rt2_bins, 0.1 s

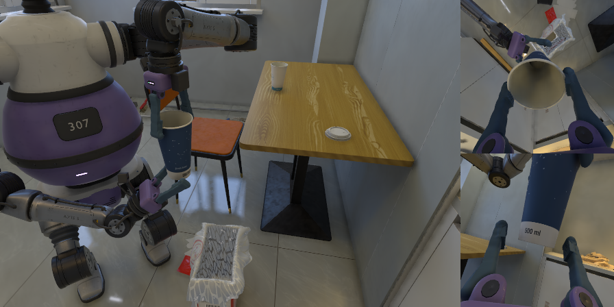R 453 172 844, 22 76 60, 96 -29 2, 100. L 454 170 980, 0 0 -100, -40 91 0, 87. Camera 983 -32 1261, -69 47 -55, 56 83 0

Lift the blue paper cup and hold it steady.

0 127 118 134 142 123 127 0 127 118 133 128 128 126 34
